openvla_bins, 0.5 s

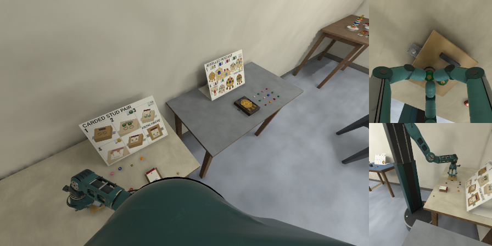R -459 400 714, 0 59 80, 79 -50 37, 15, tips 0 -18 136, 13 7 136, -12 7 136. Base. Camera 852, 0 -59 -81

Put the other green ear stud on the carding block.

128 132 134 128 128 128 0 128 128 128 127 127 128 129 127 127 128 128 128
